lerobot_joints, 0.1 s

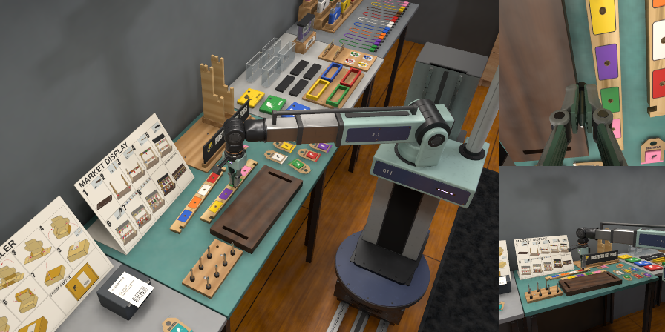R joints 55 91 111 84 0 -91 -48, 424 -540 902, 1 0 -100, -13 -99 0, 6. Torso joints 626. Base. Camera 1497 107 2148, -64 -35 -68, -48 87 0
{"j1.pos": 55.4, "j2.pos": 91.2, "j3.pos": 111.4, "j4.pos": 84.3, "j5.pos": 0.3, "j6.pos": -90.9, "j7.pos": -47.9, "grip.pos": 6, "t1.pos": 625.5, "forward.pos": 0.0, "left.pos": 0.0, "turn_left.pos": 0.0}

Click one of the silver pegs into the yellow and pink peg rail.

{"j1.pos": 62.2, "j2.pos": 90.4, "j3.pos": 100.1, "j4.pos": 73.5, "j5.pos": -0.2, "j6.pos": -90.2, "j7.pos": -50.9, "grip.pos": 0, "t1.pos": 625.5, "forward.pos": -0.1, "left.pos": 0.0, "turn_left.pos": 0.0}
